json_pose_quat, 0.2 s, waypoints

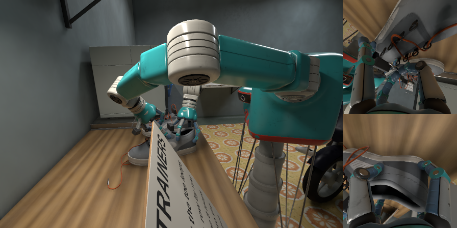R 370 195 58, 8 39 -92, -99 14 -3, 84, tips 0 -51 123, 55 0 123, 0 46 123, -58 0 123. L 458 240 118, -30 -58 -76, 59 51 -63, 0, tips 0 6 112, 82 0 120, 0 -7 112, -77 0 121. Base. Camera 207 803 364, 31 -90 -30, -95 -32 -3
{"right": {"position": [0.370, 0.195, 0.058], "rotation": [0.162, -0.644, 0.738, 0.122], "gripper": 0.084, "thumb": [0.000, -0.051, 0.123], "index": [0.055, 0.000, 0.123], "middle": [0.000, 0.046, 0.123], "ring": [-0.058, 0.000, 0.123]}, "left": {"position": [0.458, 0.240, 0.118], "rotation": [0.030, -0.353, -0.868, 0.348], "gripper": 0.000, "thumb": [0.000, 0.006, 0.112], "index": [0.082, 0.000, 0.120], "middle": [0.000, -0.007, 0.112], "ring": [-0.077, 0.000, 0.121]}, "base": [0.000, 0.000, 0.000]}

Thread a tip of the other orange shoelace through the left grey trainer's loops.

{"right": {"position": [0.370, 0.194, 0.056], "rotation": [0.163, -0.638, 0.742, 0.127], "gripper": 0.070, "thumb": [0.001, -0.017, 0.115], "index": [0.007, -0.002, 0.110], "middle": [0.012, 0.003, 0.109], "ring": [-0.023, -0.002, 0.120]}, "left": {"position": [0.446, 0.244, 0.110], "rotation": [0.017, -0.346, -0.869, 0.354], "thumb": [0.000, -0.012, 0.095], "index": [0.085, 0.000, 0.117], "middle": [0.000, 0.018, 0.086], "ring": [-0.078, 0.000, 0.121]}, "base": [0.001, 0.000, 0.000]}
